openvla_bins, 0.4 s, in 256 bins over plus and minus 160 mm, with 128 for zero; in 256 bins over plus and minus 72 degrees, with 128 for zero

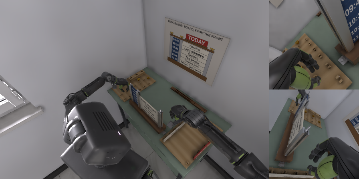R 232 169 827, 10 60 79, -29 -74 60, 13, tips 15 33 124, 24 61 125, 7 61 125, -10 41 66, -21 39 59. L -79 7 1197, 12 67 73, -90 39 -20, 16, tips 15 -31 124, 23 -62 126, 6 -62 126, -10 -40 66, -21 -39 59. Base. Camera 939, -12 -67 -73

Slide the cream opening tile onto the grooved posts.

142 178 179 124 107 105 35 128 128 128 128 128 128 128 128 128 128 128 128 128 128 128 128 128 128 128 128 128 45 128 128 128 128 128 128 128 128 128 128 128 128 128 128 128 128 128 128
